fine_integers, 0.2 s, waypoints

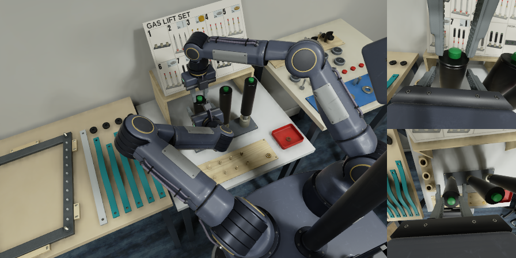R 550 92 305, 0 0 -100, 0 -100 0, 35. L 563 91 233, 95 -5 -29, -5 -100 0, 75. Base. Camera -94 349 1051, 56 -19 -81, -39 -92 -5
54990,9151,30545,-31384,-31,13,3501,56331,9133,23257,25032,-610,18475,7468,0,0,0

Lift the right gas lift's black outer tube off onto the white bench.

55016,8598,32338,-31401,-29,13,3501,53723,9258,23260,25055,-645,18472,7468,-2,-6,-3
